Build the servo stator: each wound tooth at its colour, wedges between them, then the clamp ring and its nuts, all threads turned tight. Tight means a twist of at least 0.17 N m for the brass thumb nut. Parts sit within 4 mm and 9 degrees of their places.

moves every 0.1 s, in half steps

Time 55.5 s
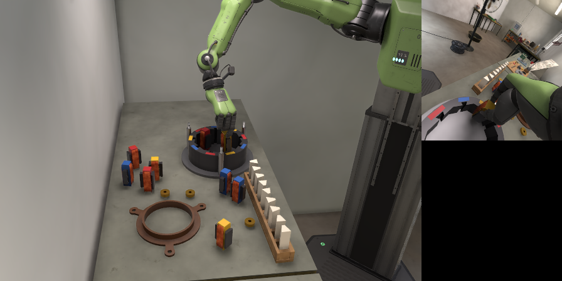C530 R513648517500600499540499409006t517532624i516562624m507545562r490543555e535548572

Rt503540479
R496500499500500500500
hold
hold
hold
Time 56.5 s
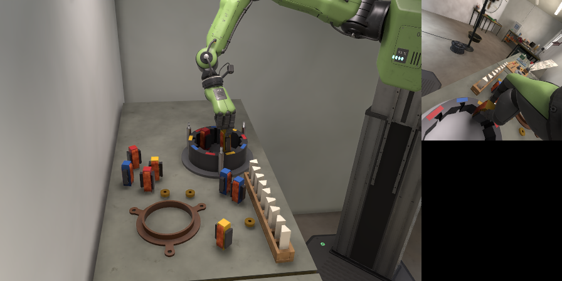C530 R513647517501600499541499409006t516533624i515563624m507545562r490543555e535545572

R502476501e500480500
hold
hold
hold
R501498498
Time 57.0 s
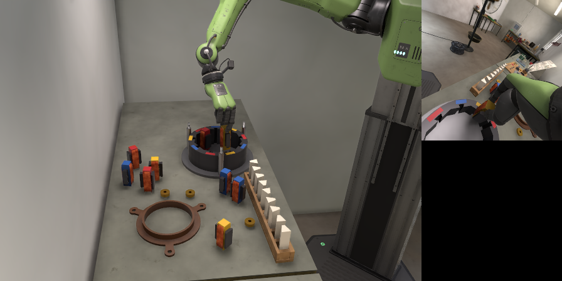C530 R513643517501600499540499409006t516533624i515563624m507545562r490543555e535542572

hold
R503494499
R501488498
R500484500
R500488500
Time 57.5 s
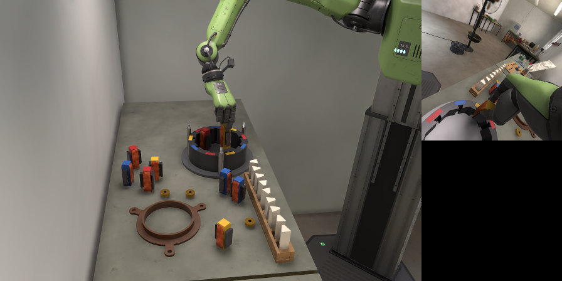C530 R513642517500600499540499409006t516533624i515563624m507545562r490543555e535541572

hold
hold
hold
R504510500503496503500
R508520501507494505500
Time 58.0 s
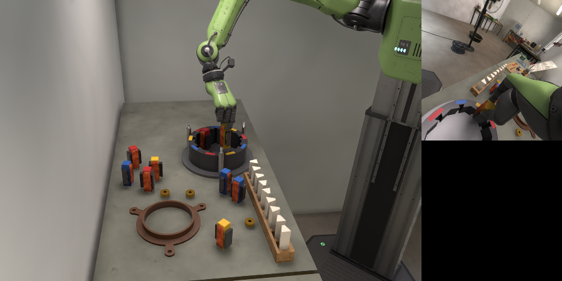C530 R513643517499600501542501409006t516533624i515563624m507545562r490543555e535540571

R506516500507496505500t505540480i507465482
hold
R501498498
hold
hold
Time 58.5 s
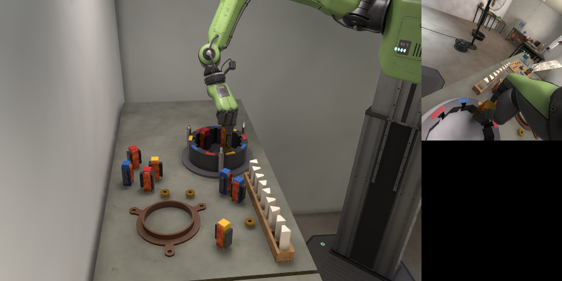C530 R514644517498600503543503410006t516533624i515563625m507545562r490543555e534540569

hold
R500500500
R500502500t505538480i507463480e501506503
R500504500e499512502
R501506498e500510500
R501506498500500500500e500510500
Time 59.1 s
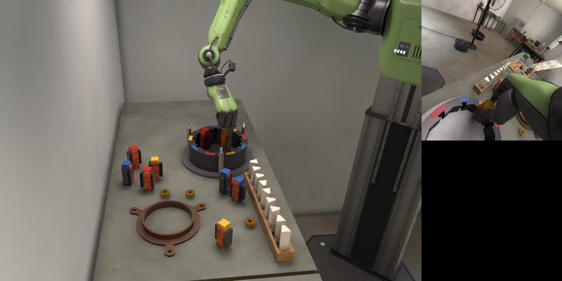C530 R514646517498600503543503410006t517533624i516563625m507545562r490543555e534541569

R501506498e500510500
R500506500e500510500
R502508501e500510500
R503506499e500510500
R501506498e500508500
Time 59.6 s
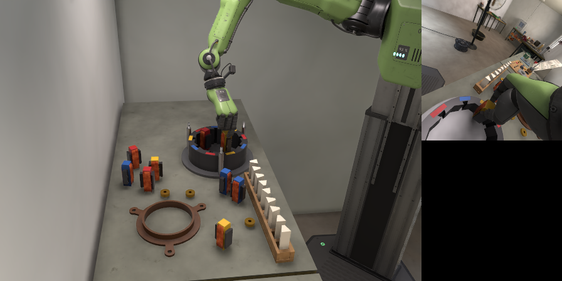C530 R514648517498600502543503410006t517533624i516563625m507545562r490543555e534544569

R501504498e500506500
Re500504500
hold
R500498500
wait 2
R501500498
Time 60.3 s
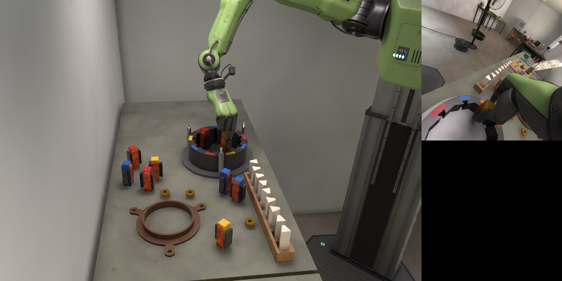C530 R514649517498600503543503410006t517533624i516563625m507545562r490543555e534545569

R500510500e500512500
R500526500e500528500
R501540498e500540500
R501542498e500544500
R500536500e500540500
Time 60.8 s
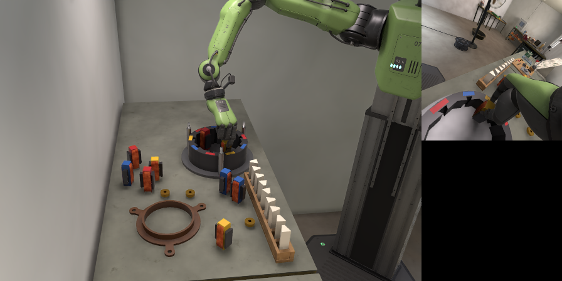C530 R514657517498600502543503410006t517533624i516563625m507545562r490543555e534552569

R500522500e500524500
hold
Rt506538480i507463480
hold
hold
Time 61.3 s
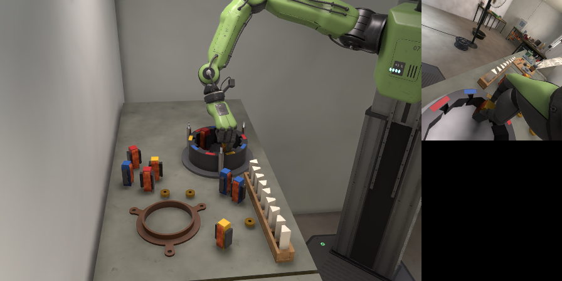C530 R514659517498600502543503410006t518533624i515563625m507545562r490543555e534555569

hold
Rt502521493i503480493
Rt499500500i500499500
Rt500499500i500501500
Rt500498500i500503500
Rt500497500i500503500
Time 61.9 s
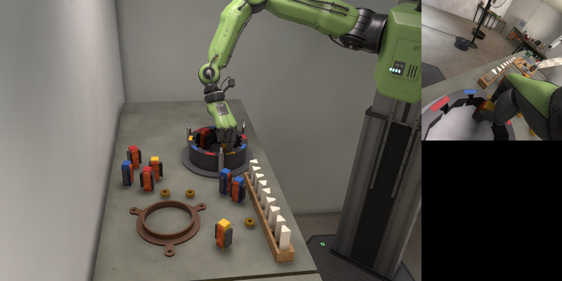C530 R514659517498600502543503410010t518531625i515566625m507545562r490543555e534555569

Rt499492499i500505500m500499503r500499503
Rt498494499i500505500m500499506r500498506
Rt498496500i500502500m499500507r500498508
Ri500498500m499500506r500498506
Ri500498500m500500506r500499505
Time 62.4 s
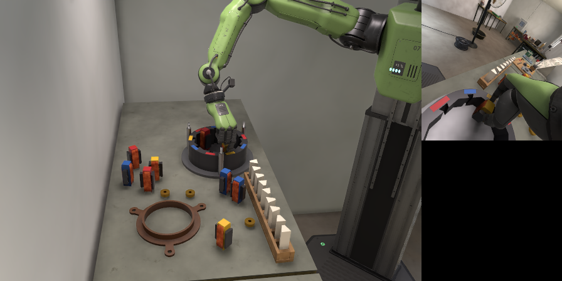C530 R514659517498600503543503410018t516524624i515570625m506544569r490541563e534555569

Rm500500502
Rm500500502
Rm500500502
R500496500
R500482500e500484500
R501466498e500466500
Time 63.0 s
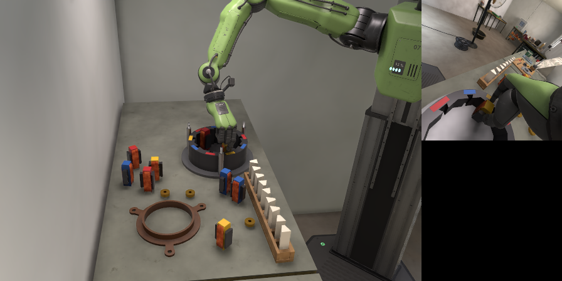C530 R514658517498600503543503410017t516524625i515569625m506544574r490540566e534554569

R503452499e500458500
R502448501e501454503
R501454503e499456502
R501468503e500464500
R502484501e500480500
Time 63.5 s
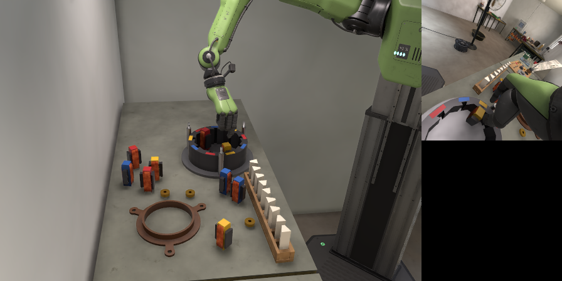C530 R514647517498600502543503410017t516524625i515569625m506544574r490540566e534542569

hold
hold
hold
hold
hold
B507500509
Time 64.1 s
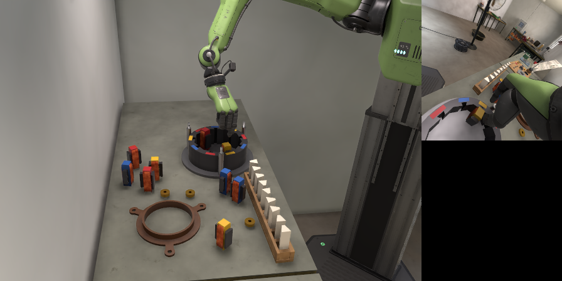C530 R514646517498600503543503410017t516524625i515569625m506544574r490540566e534542569

B521500524
B536501544
R494504487 B547503559
B553504567
R503500492 B554504565
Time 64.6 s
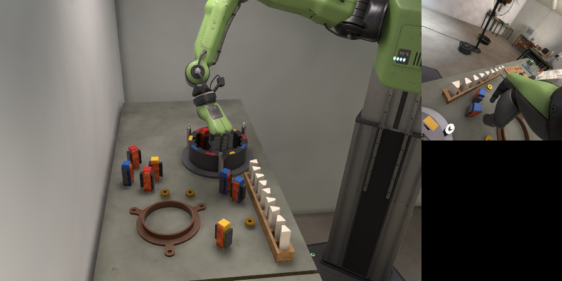C530 R507646478498600502557503418017t516524625i515569625m506544574r490540566e519541533

B550503559
B540502547
B526501532
R500498506 B511501514
hold
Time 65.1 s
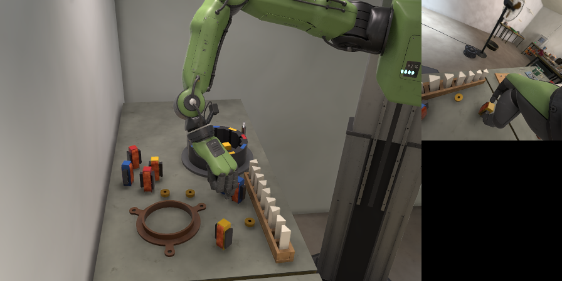C530 R507646440497600503569504427017t516524625i515569625m506544574r490540566e511541497

R502496511
hold
hold
hold
hold
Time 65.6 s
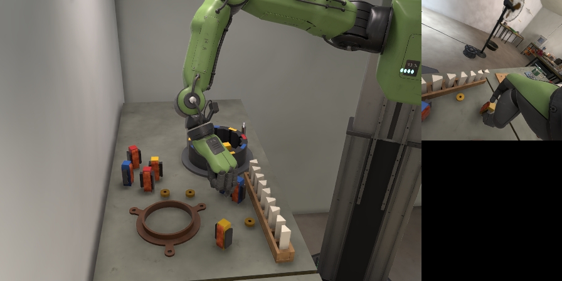C530 R507646442497600502568503427017t516524625i515569625m506544574r490540566e511542498

hold
R505486487494498504500t499496500i500504500
R507472464486498510500
R510458448479498516500
R513450447479498518500
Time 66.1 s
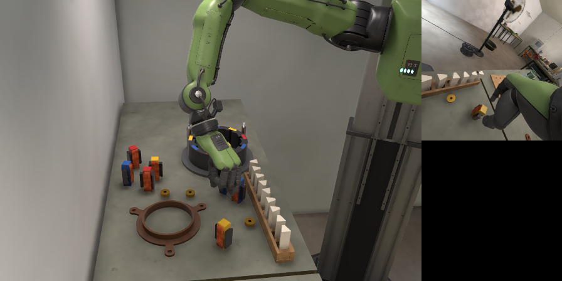C530 R508642437492600495569502428022t515521625i515573625m506544574r490540566e511538500

R511456459482498515500
R508470473488498510500
R503486486
R501496496497500501500
R500500500
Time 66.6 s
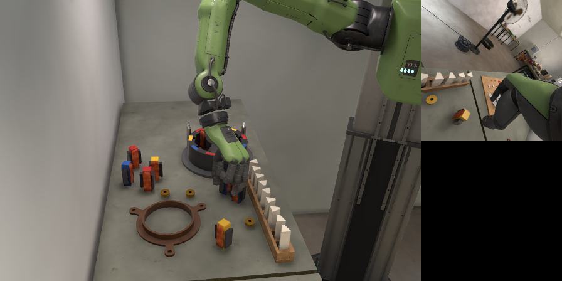C530 R509634429483597483570500428023t515520625i515573625m506544574r490540566e512535501

hold
hold
hold
hold
R500504500
R500516500e499516502
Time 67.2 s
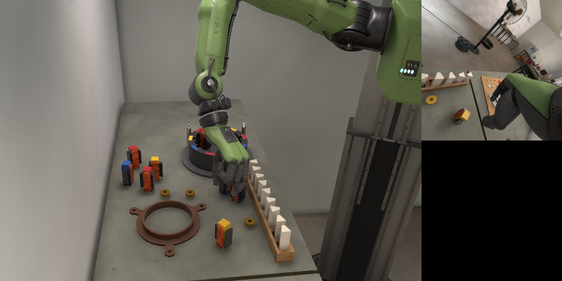C530 R509634429483597483570500428023t515520625i515573625m506544574r490540566e512535501

R500532500e500534500
R500546500e500544500
R501556498e498548499
R501554498e500548500
R501550498e500546500
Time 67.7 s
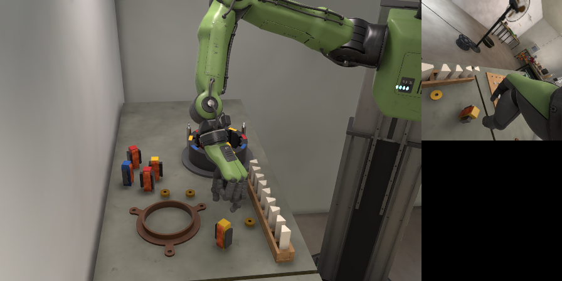C530 R509647429482597483570501428023t515520625i515573625m506544574r490540566e512546501

R499546497e500544500
R500540496e500542500
R500526496e501534503
hold
hold
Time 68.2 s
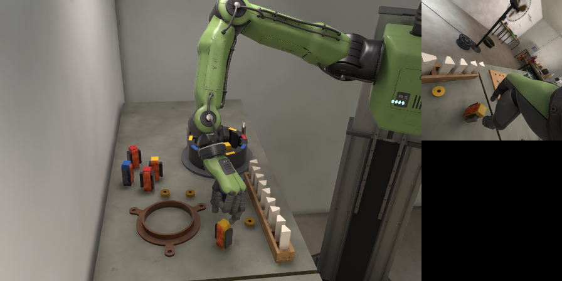C530 R509654429483597483570500428023t515520625i515573625m506544574r490540566e512556501

hold
hold
hold
R501504503500496500500
R502504505500494500500
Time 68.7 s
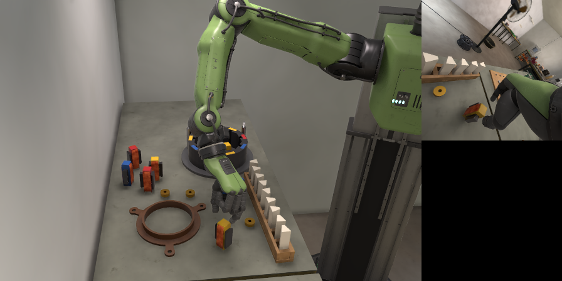C530 R509654429483597483571500430023t515520625i515573625m506544574r490540566e512556501

hold
hold
hold
R502506501
R502518501e500518500
R500530500e500532500
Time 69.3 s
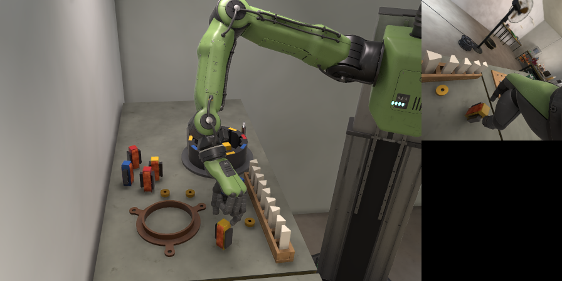C530 R510656430483597483572500430023t515520625i515573625m506544574r490540566e512558501

R499534497e500536500
R499528497e501528498
hold
hold
hold
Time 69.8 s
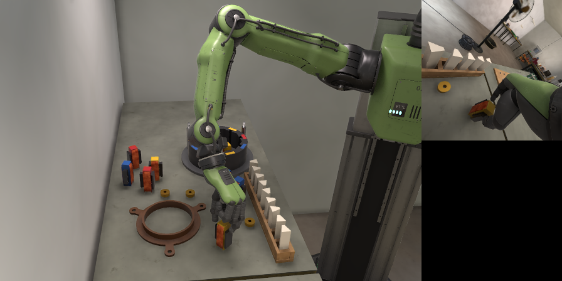C530 R509662429483597483572500430023t515520625i515573625m506544574r490540566e512563501

hold
hold
Rt500507500i500496500
hold
Ri500496500
Rt500505500i500496500
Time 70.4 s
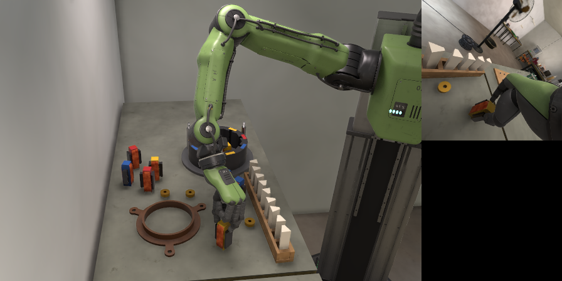C530 R509662429483597483572500430015t515527625i515570625m506544574r490540566e512563501

Rt500505500i500496500
Ri500496500
Rt500502500i500496500
Rt500499500i500496500
Rt500502499i500499500
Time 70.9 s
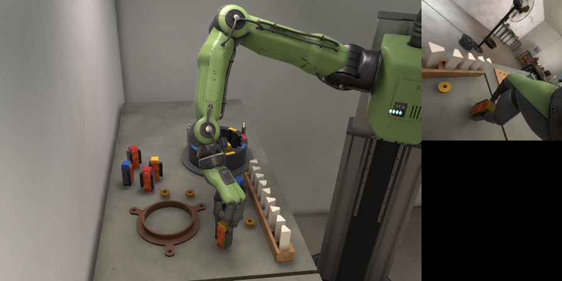C530 R509662429483597483572500430009t515530625i515566626m506544574r490540566e512563501

Rt502518494i503484495m500500499r500500499
Rt504533486i505471487m500500497r500500497
Rt505540480i507463480
R502500501m500500497r500500497
Rm500500497r500500497
Rm500500497
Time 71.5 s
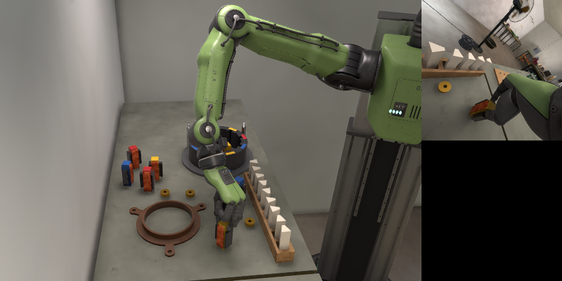C530 R509662429483597483572500430005t515534624i515564625m507544570r490540562e512563501

Rm500500497r500500497
hold
Rm500500497r500501497
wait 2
Rm500500497r500501499
hold
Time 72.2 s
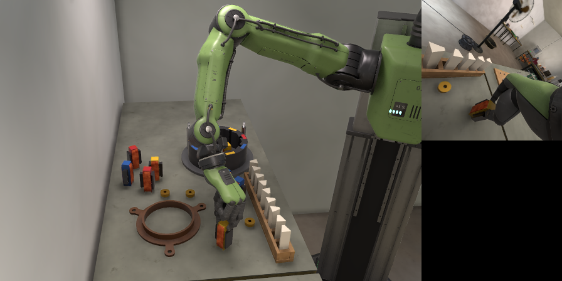C530 R509662429483597483572500430005t515534624i515564625m507544565r490541557e512563501

hold
Rm500501499r500501499
R500492500e500492500
R500478500e500478500
R500462500e500464500
R502450501e500456500
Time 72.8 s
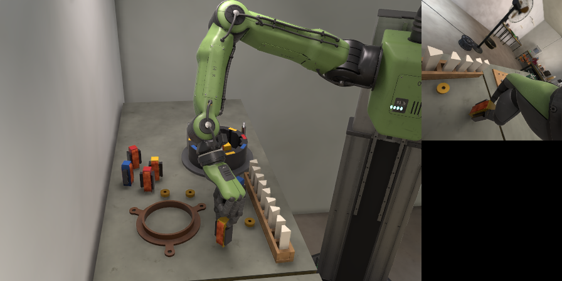C530 R509658429483597483572500430006t515534624i515564625m507545562r490543556e512559501

R504438501e501450503
R502440501e502452501
R501446503e500454500
R500452504e500456500
R502452505e500456500
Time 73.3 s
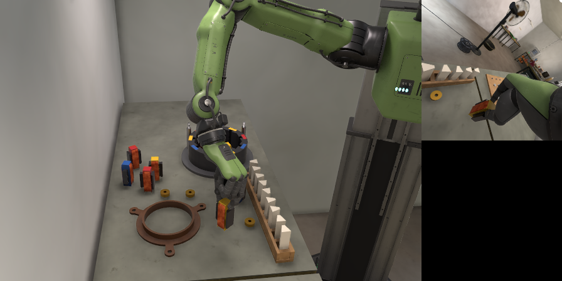C530 R509645429484597482572499431006t515534624i515564625m507545562r490543556e512546502

R503450503e500454500
R503448503e500454500
R501450503e500454500
R501456503e500456500
R503466503e498460499
